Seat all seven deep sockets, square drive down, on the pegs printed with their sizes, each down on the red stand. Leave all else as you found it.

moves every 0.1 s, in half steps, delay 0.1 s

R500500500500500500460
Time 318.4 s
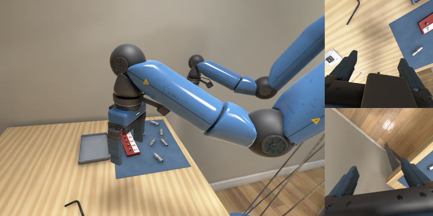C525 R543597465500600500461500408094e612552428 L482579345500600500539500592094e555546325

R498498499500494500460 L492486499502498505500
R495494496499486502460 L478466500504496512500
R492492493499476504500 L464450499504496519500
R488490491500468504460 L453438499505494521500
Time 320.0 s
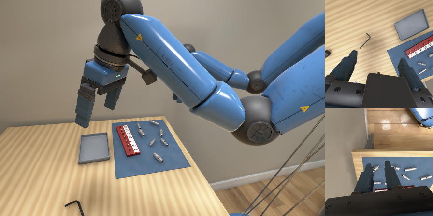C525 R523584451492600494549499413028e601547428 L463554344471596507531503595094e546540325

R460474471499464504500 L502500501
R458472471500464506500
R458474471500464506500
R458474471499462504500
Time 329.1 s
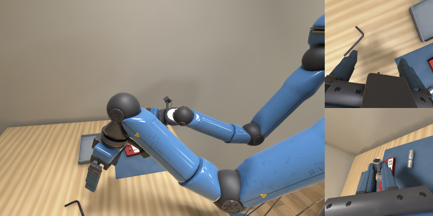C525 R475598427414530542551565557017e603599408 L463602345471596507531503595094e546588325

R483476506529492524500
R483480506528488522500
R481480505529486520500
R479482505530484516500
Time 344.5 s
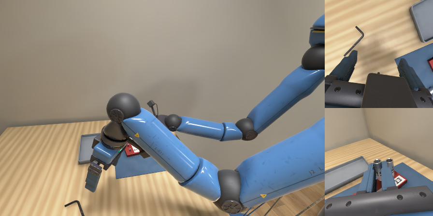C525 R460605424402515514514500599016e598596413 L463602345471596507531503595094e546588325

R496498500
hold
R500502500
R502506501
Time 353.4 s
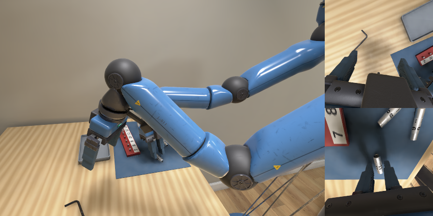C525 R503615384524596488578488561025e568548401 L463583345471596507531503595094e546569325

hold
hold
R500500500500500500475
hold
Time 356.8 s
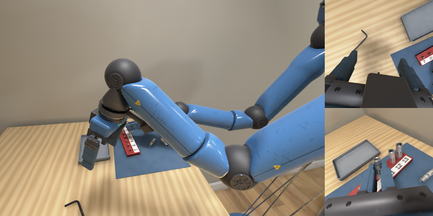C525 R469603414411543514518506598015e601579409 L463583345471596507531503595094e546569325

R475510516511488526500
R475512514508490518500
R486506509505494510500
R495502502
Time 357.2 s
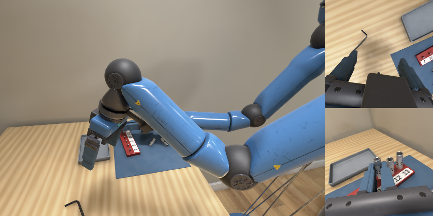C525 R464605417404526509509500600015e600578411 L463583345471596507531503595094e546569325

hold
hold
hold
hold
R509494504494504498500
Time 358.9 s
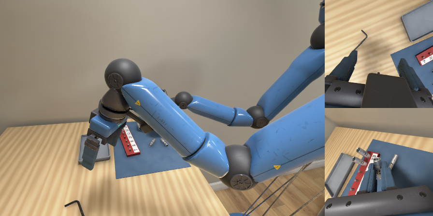C525 R481605434424560524553537576015e605581414 L463583345471596507531503595094e546569325

R527514534480522479500
R521512528481520482500
R515510521482520486500
R509506510467538502500
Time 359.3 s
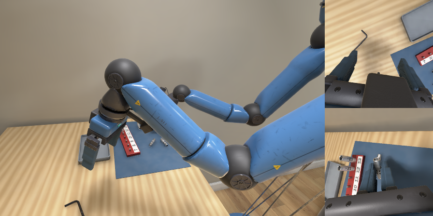C525 R487607441437574525569539561015e602579416 L463583345471596507531503595094e546569325

R503500503450560517500
R502498501444570523500
R500498500442572522500
R500498500442574522500
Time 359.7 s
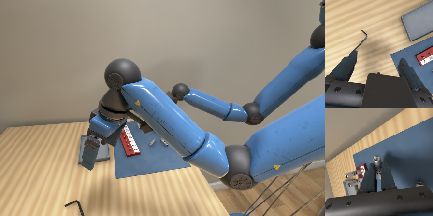C525 R488608442439575524579561507015e601579417 L463583345471596507531503595094e546569325

R500498500441574524500
R501500498441574524500
R501500498441572524500
R500498500441572524500
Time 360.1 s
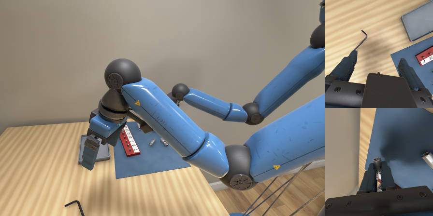C525 R487608442439575525552561440015e601579417 L463583345471596507531503595094e546569325

R500498500441574524500
R500498500439574524500
R500500500439572524500
R502498501441572524500
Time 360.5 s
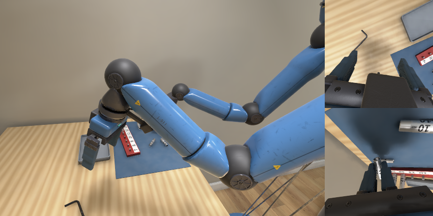C525 R487608442439576524497529404015e601579417 L463583345471596507531503595094e546569325

R502498501442572522500
R500500500442574522500
R500500500441574524500
R501498498441572524500
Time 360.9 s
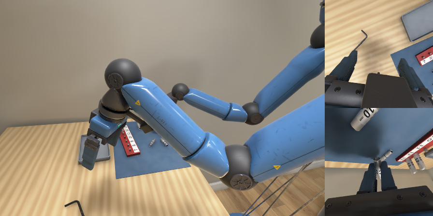C525 R487608442439576525445482419015e601578417 L463583345471596507531503595094e546569325

R501498498441572524500
R500498500441574524500
R502500501445570521500
R506504507460548508500
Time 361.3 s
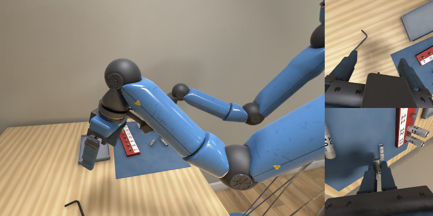C525 R487608442439575525421445475015e601579417 L463583345471596507531503595094e546569325

R511510515479526494500
R514514520486518482500
R516518519483518476500
R513516516482518474500
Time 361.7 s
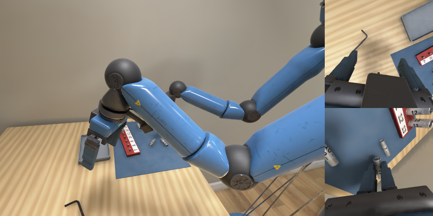C525 R490611445450583523415448503015e598577418 L463583345471596507531503595094e546569325

R511516515483518472500
R510514513486516471500
R508514507486514469500
R505514504489512468500
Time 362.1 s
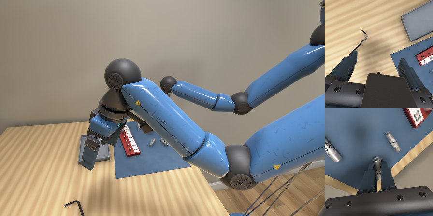C525 R492615448472594517407469520015e588570422 L463583345471596507531503595094e546569325

R503514503491508467500
R503510503491504467500
R502504501493502469500
R503500499496500481500
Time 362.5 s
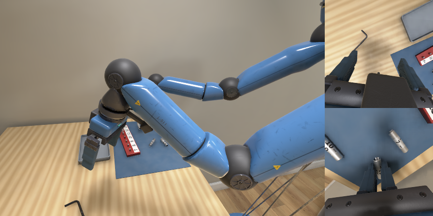C525 R493617449497599511404494526015e574556426 L463583345471596507531503595094e546569325

R503500499498498493500
hold
hold
R502500501500502500511
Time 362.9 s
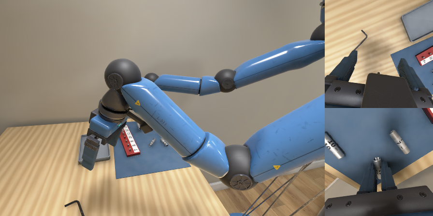C525 R493617449503599510403500526015e569548427 L463583345471596507531503595094e546569325

hold
R500500500500500500500
hold
hold
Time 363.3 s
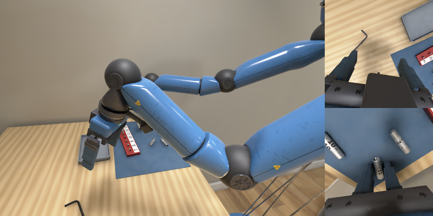C525 R493617449503599510403500526026e569548427 L463583345471596507531503595094e546569325

hold
R502486501503500499504
R502472501505500498500
R501472503507500498500
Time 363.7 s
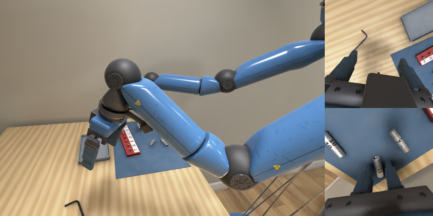C525 R493615449503599511403500526030e569548427 L463583345471596507531503595094e546569325

R501478503507500498500
R502488501
hold
hold
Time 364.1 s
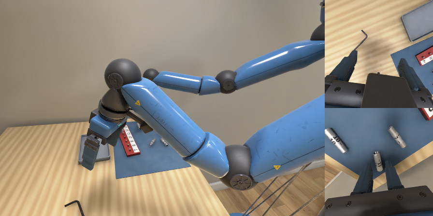C525 R493612449504599515403500526030e569549426 L463583345471596507531503595094e546569325

R500510500509500499500
R500520500516500498500
R503526499514500497500
R502524501510500497500
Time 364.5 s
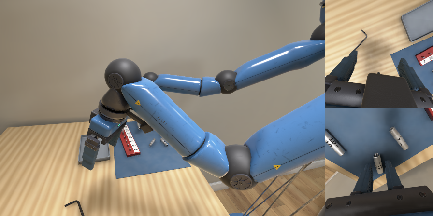C525 R493615449506597522403500526030e569548424 L463583345471596507531503595094e546569325

R500516500
hold
hold
R502498501500500500470
hold
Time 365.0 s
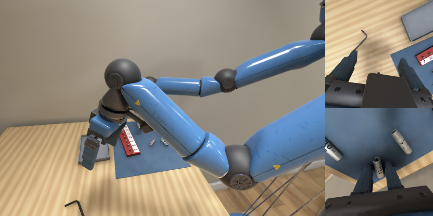C525 R493618449506597525403500526030e567546423 L463583345471596507531503595094e546569325

hold
hold
hold
hold
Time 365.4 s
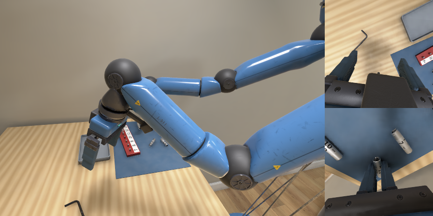C525 R493618449507597525403500526015e568547423 L463583345471596507531503595094e546569325

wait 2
R497488497498504506500
R497476492492508510500
R495476490487514516500
R494480489483518521500
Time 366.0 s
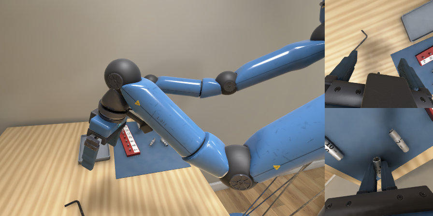C525 R493615449504597522404497529015e570550423 L463584345471596507531503595094e546569325

R491482486480518524500
R489482485480518524500
R488482482480518524500
R485484479482518525500
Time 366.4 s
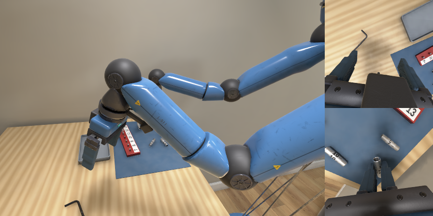C525 R491611446488599509411486543015e576558425 L463583345471596507531503595094e546569325

R483486476482518525500
R483486476480518524500
R482486476480518524500
R480488473480518524500
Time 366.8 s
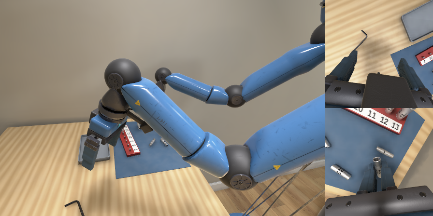C525 R487608441470595498421477557015e582564425 L463583345471596507531503595094e546569325

R480490473482518525500
R479490472482518525500
R479490472480518524500
R479492472480518524500
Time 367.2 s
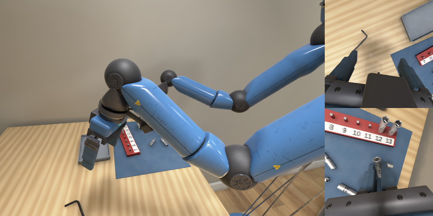C525 R483605435452587490435473571015e588569424 L463583345471596507531503595094e546569325

R479494472482520525500
R479494472482520525500
R479494472482518525500
R478494474481518527500
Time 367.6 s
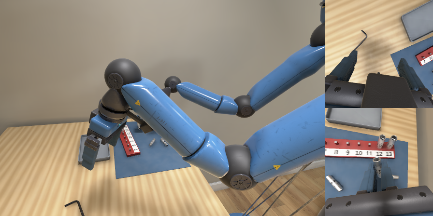C525 R478604429435575486452474584015e593573421 L463583345471596507531503595094e546569325

R477496476481518527500
R479498477480518524500
R478500479480518524500
R478500479482518525500
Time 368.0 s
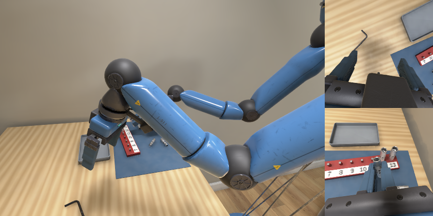C525 R473603423420559486469480593015e598577419 L463583345471596507531503595094e546569325

R479500481482518525500
R481502484482520525500
R482504485482518525500
R483504489482518525500
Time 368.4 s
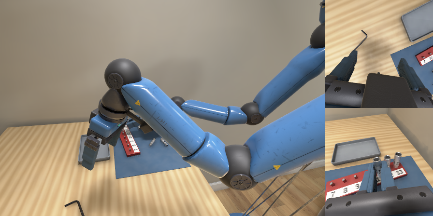C525 R468604419409541491486489598015e601578416 L463583345471596507531503595094e546569325

R481508493484514519500
R481510495490510513500
R488506498495506507500
hold
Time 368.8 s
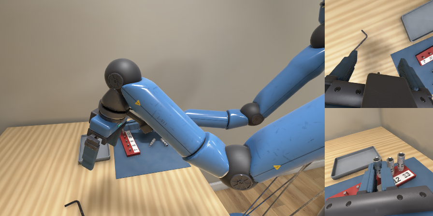C525 R463606417404526497497499600015e599578414 L463583345471596507531503595094e546569325

hold
hold
hold
R500500500500498500500
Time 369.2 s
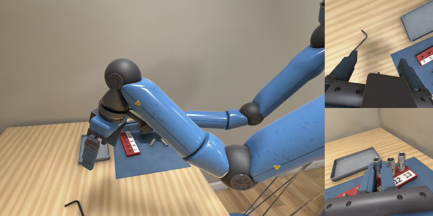C525 R463606417403526498498500600015e599577414 L463583345471596507531503595094e546569325

R498502499500494500500
hold
R500502500
R502506501
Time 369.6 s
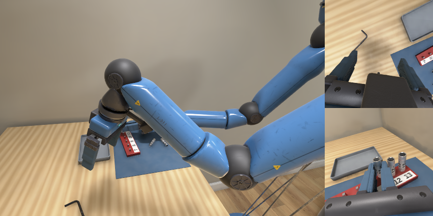C525 R463606417403526496495500600015e598577414 L463583345471596507531503595094e546569325

R500506500
R500506500
R500506500
R500506500
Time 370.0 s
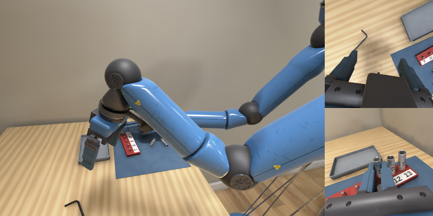C525 R463608417403526496495500600015e598577414 L463583345471596507531503595094e546569325

hold
hold
hold
R500500500
R500504500
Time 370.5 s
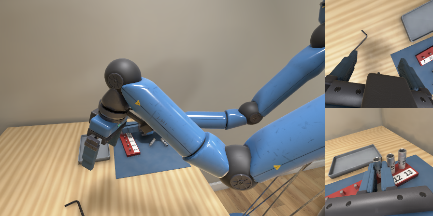C525 R463609417404526496495500600015e598577415 L463583345471596507531503595094e546569325

R500506500
R500506500
R500506500500500500510
R500504500500500500504
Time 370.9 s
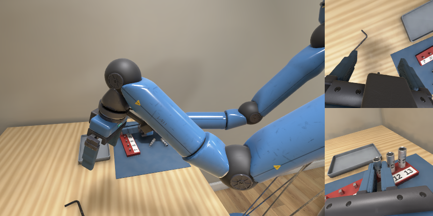C525 R463610417403526496495500600015e597577415 L463583345471596507531503595094e546569325

hold
hold
hold
hold
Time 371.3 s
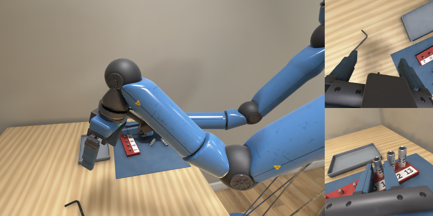C525 R463610417403526496495500600020e597576415 L463583345471596507531503595094e546569325

hold
hold
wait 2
R514494501506494500500
R527488502511488498500
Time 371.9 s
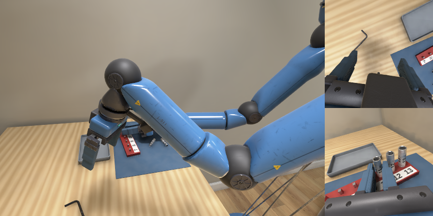C525 R463610417404526495495499600019e597576415 L463583345471596507531503595094e546569325

R535488505518484492500
R536488506524480488505
R539492509527478487500
R541494510527478485500
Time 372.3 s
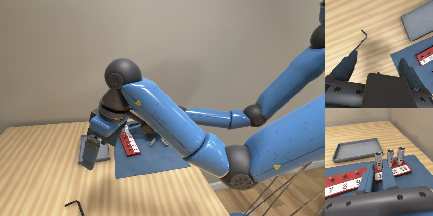C525 R471608418407534487481485597019e604580416 L463583345471596507531503595094e546569325

R543498510525478484500
R542498512525478484500
R538498508523482485500
R529498507523484490500
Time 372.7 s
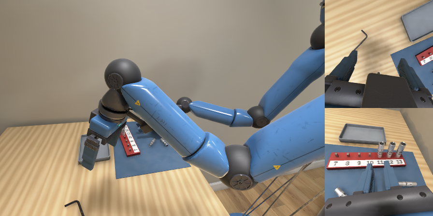C525 R480607421414548480463470588024e609582418 L463583345471596507531503595094e546569325

R516500504544470502500
R504500501570454514500
R500500500581448519500
R500500500582448521500
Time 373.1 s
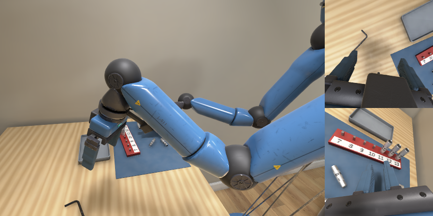C525 R483607422417552479446438557024e610583418 L463583345471596507531503595094e546569325

R500498500582448521500
R500498500584448522500
R500498500584446522500
R501500498582446521500
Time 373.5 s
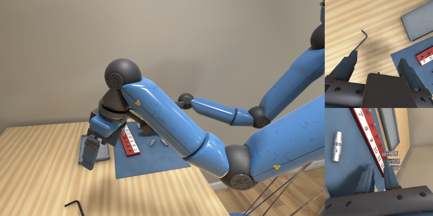C525 R483607422417552480450415486024e610583418 L463583345471596507531503595094e546569325

R500500500582448521500
R500500500584448522500
R500500500585446520500
R500498500583446519500
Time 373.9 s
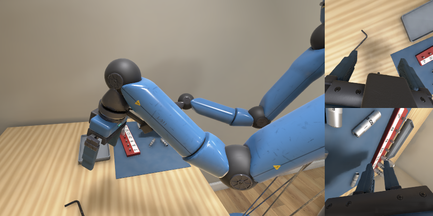C525 R483607422417552479481439423024e610583418 L463583345471596507531503595094e546569325

R500498500582448521500
R500500500582448521500
R500500500584448522500
R500498500584446522500
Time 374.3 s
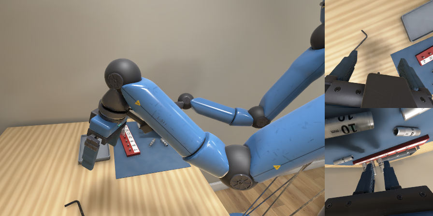C525 R483607422418553479523498403024e610583418 L463583345471596507531503595094e546569325

R503498499582446521500
R502500501576450519500
R511500504555464508500
R523500507530480494500
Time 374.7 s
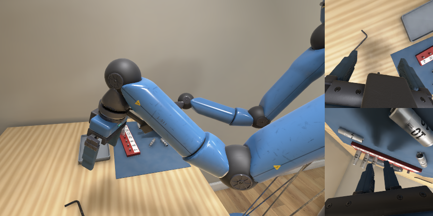C525 R484607422418553479552553433024e610583418 L463583345471596507531503595094e546569325

R533500509518484486500
R539502511520482482500
R538504513521482480500
R537504510519482478500
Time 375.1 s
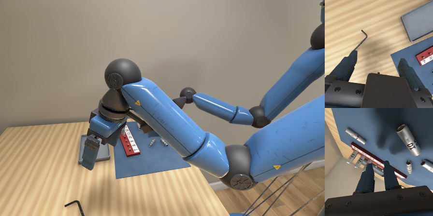C525 R491608424427565478566557451024e611583419 L463583345471596507531503595094e546569325

R534502511518482477500
R532504510516482474500
R529504509516482474500
R527504508515480473500
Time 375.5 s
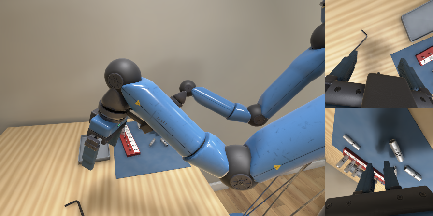C525 R498609426443580479581549468024e608582420 L463583345471596507531503595094e546569325

R525504508513482473500
R523506507511482472500
R518504505507482471500
R515502506508484469500
